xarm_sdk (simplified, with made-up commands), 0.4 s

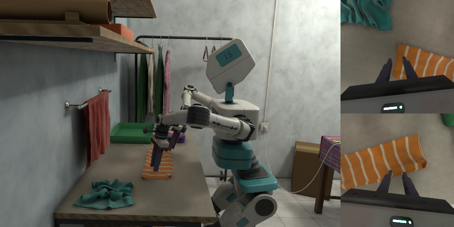R 380 -172 789, 33 -2 -94, -38 -92 -12, 38. L 469 149 791, 18 -6 -98, 39 -91 13, 38. Base. Camera 397 1457 1349, 0 -98 -20, -100 0 3
right.set_servo_cartesian([380.4, -172.1, 789.4, -172.7, -18.2, -25.1])
right.set_gripper_position(253)
left.set_servo_cartesian([468.6, 149.0, 791.2, 172.5, -7.8, 24.3])
left.set_gripper_position(255)
base.move(0.0, 0.0, 0.0)

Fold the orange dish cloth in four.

right.set_servo_cartesian([381.5, -81.1, 787.6, -175.4, -18.4, -17.8])
left.set_servo_cartesian([513.4, 149.8, 791.3, 174.1, -4.7, 17.2])
